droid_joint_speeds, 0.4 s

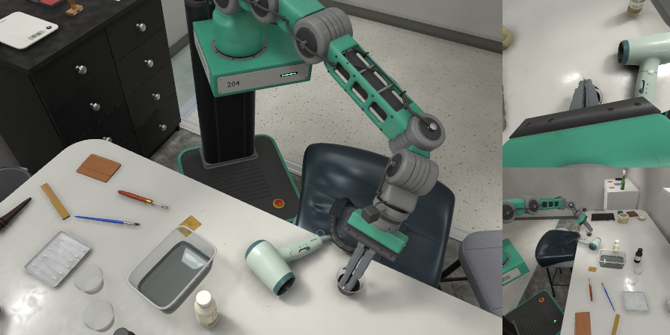R joints -21 77 10 27 52 42 33, 765 41 59, 34 -50 -80, -82 -57 0, 4. Torso joints 531. Camera 1061 -261 838, -63 19 -75, 28 96 1

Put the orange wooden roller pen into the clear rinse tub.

[0.00, -0.01, 0.01, 0.00, -0.01, 0.00, 0.01, 0.86, 0.000]
